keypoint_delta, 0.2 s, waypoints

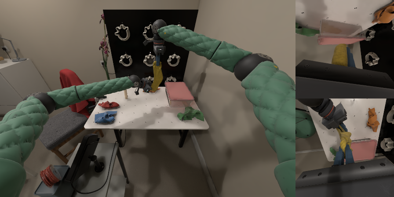R 70 255 751, 1 100 0, -10 0 99, 6. L 56 458 755, 73 53 44, -33 -29 90, 4. Base. Head 2 36. Camera 636, 0 60 80, 100 0 0

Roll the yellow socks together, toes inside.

R500500500501500495500500504 L502497499501499498495501507 E500500
